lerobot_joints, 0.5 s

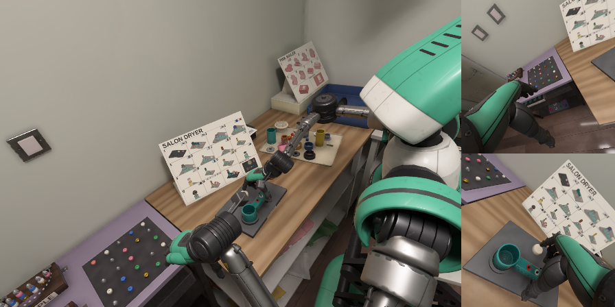R joints 96 19 -96 105 46 -87 96, 508 40 99, 1 0 -100, 99 -11 1, 71, tips 15 -12 123, 16 105 124, 6 43 79, -10 40 66, -21 39 59. L joints 21 62 30 118 67 -101 12, 445 429 278, 0 0 -100, -100 0 0, 96, tips 15 12 123, 21 -106 124, 4 -106 125, -13 -107 122, -28 -104 102. Torso joints 186. Base. Camera 164 602 799, 49 -64 -59, -84 -52 -15
{"right_j1.pos": 96.0, "right_j2.pos": 18.7, "right_j3.pos": -95.6, "right_j4.pos": 104.7, "right_j5.pos": 45.6, "right_j6.pos": -87.3, "right_j7.pos": 95.9, "right_grip.pos": 74, "right_thumb_x.pos": 15.0, "right_thumb_y.pos": -11.9, "right_thumb_z.pos": 123.1, "right_index_x.pos": 15.6, "right_index_y.pos": 105.3, "right_index_z.pos": 123.9, "right_middle_x.pos": 6.1, "right_middle_y.pos": 43.2, "right_middle_z.pos": 79.1, "right_ring_x.pos": -9.6, "right_ring_y.pos": 39.7, "right_ring_z.pos": 66.0, "right_little_x.pos": -21.0, "right_little_y.pos": 38.9, "right_little_z.pos": 59.3, "left_j1.pos": 21.2, "left_j2.pos": 61.6, "left_j3.pos": 29.5, "left_j4.pos": 117.9, "left_j5.pos": 67.3, "left_j6.pos": -100.9, "left_j7.pos": 12.0, "left_grip.pos": 100, "left_thumb_x.pos": 15.0, "left_thumb_y.pos": 12.0, "left_thumb_z.pos": 123.1, "left_index_x.pos": 21.1, "left_index_y.pos": -105.7, "left_index_z.pos": 124.2, "left_middle_x.pos": 4.0, "left_middle_y.pos": -106.2, "left_middle_z.pos": 125.3, "left_ring_x.pos": -12.6, "left_ring_y.pos": -106.9, "left_ring_z.pos": 121.5, "left_little_x.pos": -28.2, "left_little_y.pos": -104.4, "left_little_z.pos": 102.2, "t1.pos": 186.2, "forward.pos": 0.0, "left.pos": 0.0, "turn_left.pos": 0.0}

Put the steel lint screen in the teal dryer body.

{"right_j1.pos": 96.5, "right_j2.pos": 20.6, "right_j3.pos": -95.6, "right_j4.pos": 106.0, "right_j5.pos": 45.9, "right_j6.pos": -87.9, "right_j7.pos": 96.7, "right_grip.pos": 60, "right_thumb_x.pos": 15.0, "right_thumb_y.pos": -0.1, "right_thumb_z.pos": 125.0, "right_index_x.pos": 15.4, "right_index_y.pos": 93.1, "right_index_z.pos": 125.7, "right_middle_x.pos": 6.0, "right_middle_y.pos": 43.3, "right_middle_z.pos": 74.6, "right_ring_x.pos": -9.6, "right_ring_y.pos": 39.8, "right_ring_z.pos": 65.8, "right_little_x.pos": -20.8, "right_little_y.pos": 38.8, "right_little_z.pos": 59.3, "left_j1.pos": 21.2, "left_j2.pos": 61.6, "left_j3.pos": 29.5, "left_j4.pos": 118.0, "left_j5.pos": 67.3, "left_j6.pos": -100.9, "left_j7.pos": 12.1, "left_grip.pos": 100, "left_thumb_x.pos": 15.0, "left_thumb_y.pos": 12.0, "left_thumb_z.pos": 123.1, "left_index_x.pos": 21.1, "left_index_y.pos": -105.7, "left_index_z.pos": 124.2, "left_middle_x.pos": 4.0, "left_middle_y.pos": -106.2, "left_middle_z.pos": 125.3, "left_ring_x.pos": -12.6, "left_ring_y.pos": -106.9, "left_ring_z.pos": 121.5, "left_little_x.pos": -28.2, "left_little_y.pos": -104.4, "left_little_z.pos": 102.2, "t1.pos": 186.1, "forward.pos": 0.0, "left.pos": 0.1, "turn_left.pos": 0.0}
